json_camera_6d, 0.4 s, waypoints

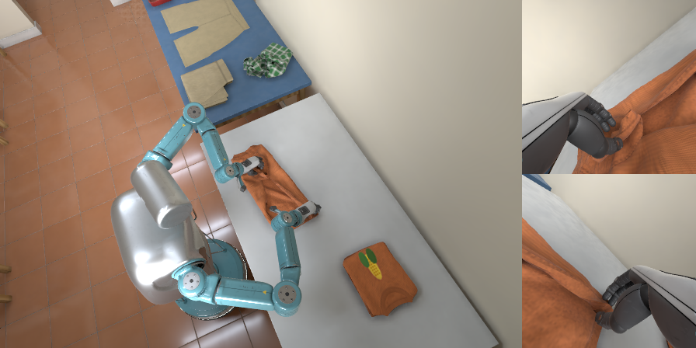R 212 171 1347, 30 33 90, 78 -62 -3, 23, tips 15 28 124, 21 66 125, 4 66 125. L -14 -20 1460, 29 27 92, -64 77 -3, 23, tips 15 -28 124, 21 -66 125, 4 -66 125. Base. Camera 2118, -12 -45 -88
{"right": {"position": [0.212, 0.171, 1.347], "rotation": [-0.544, -0.712, 0.444, 0.785, -0.619, -0.029], "gripper": 0.023, "thumb": [0.015, 0.028, 0.124], "index": [0.021, 0.066, 0.125], "middle": [0.004, 0.066, 0.125]}, "left": {"position": [-0.014, -0.020, 1.460], "rotation": [0.714, 0.575, -0.399, -0.636, 0.772, -0.026], "gripper": 0.023, "thumb": [0.015, -0.028, 0.124], "index": [0.021, -0.066, 0.125], "middle": [0.004, -0.066, 0.125]}, "base": [0.000, 0.000, 0.000]}

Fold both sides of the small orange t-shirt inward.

{"right": {"position": [0.190, 0.185, 1.340], "rotation": [-0.545, -0.712, 0.444, 0.785, -0.619, -0.029], "gripper": 0.031, "thumb": [0.015, 0.023, 0.124], "index": [0.021, 0.070, 0.125], "middle": [0.004, 0.070, 0.125]}, "left": {"position": [-0.032, -0.003, 1.451], "rotation": [0.715, 0.576, -0.396, -0.638, 0.769, -0.031], "gripper": 0.031, "thumb": [0.015, -0.024, 0.124], "index": [0.021, -0.070, 0.125], "middle": [0.004, -0.070, 0.125]}, "base": [0.000, 0.000, 0.000]}
